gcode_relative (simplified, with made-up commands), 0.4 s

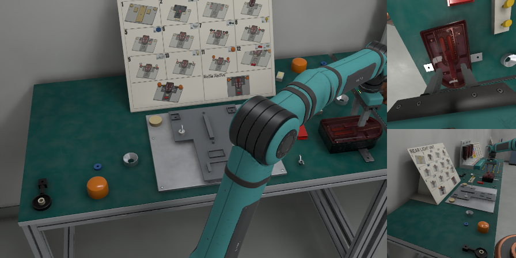R 452 -621 102, 0 0 -100, 100 -6 0, 45. Base. Camera -460 141 1035, 71 -17 -68, -23 -97 1

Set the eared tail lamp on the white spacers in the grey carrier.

G91 G1 X0.1 Y-0.1 Z-13.9
